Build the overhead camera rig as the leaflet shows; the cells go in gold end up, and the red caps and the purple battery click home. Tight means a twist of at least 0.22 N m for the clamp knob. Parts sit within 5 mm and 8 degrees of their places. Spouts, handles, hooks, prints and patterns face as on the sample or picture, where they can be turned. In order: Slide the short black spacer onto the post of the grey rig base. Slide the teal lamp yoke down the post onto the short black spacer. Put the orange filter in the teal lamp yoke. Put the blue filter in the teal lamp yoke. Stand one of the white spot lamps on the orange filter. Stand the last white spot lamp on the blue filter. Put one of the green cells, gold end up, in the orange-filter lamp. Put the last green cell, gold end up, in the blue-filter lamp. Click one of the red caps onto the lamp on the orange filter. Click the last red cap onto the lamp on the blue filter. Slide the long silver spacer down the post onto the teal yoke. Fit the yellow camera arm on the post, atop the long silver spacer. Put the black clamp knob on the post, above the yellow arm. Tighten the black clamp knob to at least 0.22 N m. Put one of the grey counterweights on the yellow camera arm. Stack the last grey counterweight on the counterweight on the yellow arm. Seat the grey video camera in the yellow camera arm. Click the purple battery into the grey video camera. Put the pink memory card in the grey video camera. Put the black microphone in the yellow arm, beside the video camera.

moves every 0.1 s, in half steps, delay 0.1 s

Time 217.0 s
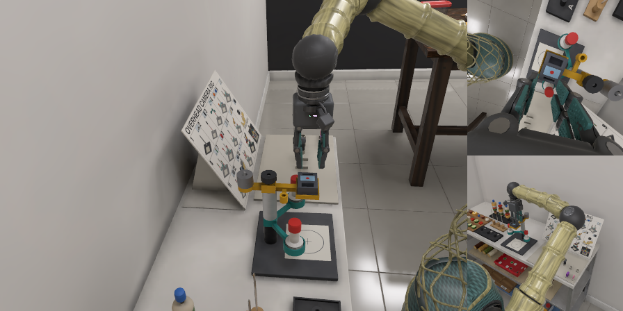C533 R536622439499600499400499505036e588561551

R529534600501456498500e515536606
R528532602500456500500
R530532603501456498500
R531532601501456498500
R529534600501456498500
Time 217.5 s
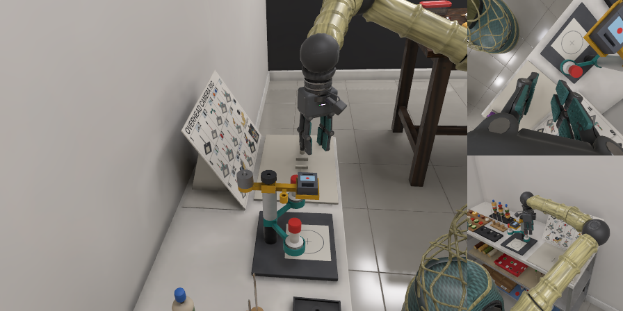C533 R544630466499600498406498465036e594570580

R528532602501456498500
R528532602501456498500
R529534600501456498500e543544588
R529534600501454498500e549544587
R529532600501456498500e554542584
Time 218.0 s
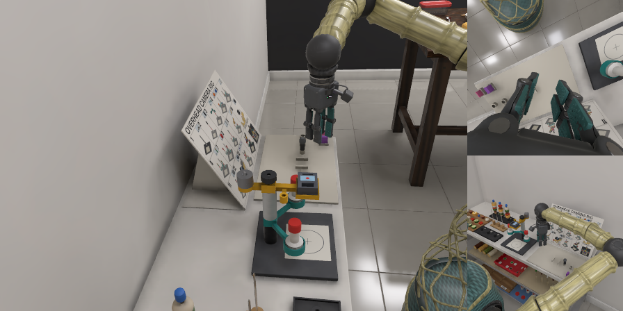C533 R552640493499600498428498431036e606581605

R529532600503456500500
R529532600502456501500
R529532600501456498500
R529532600501456498500
R528534599501462498500e573540566
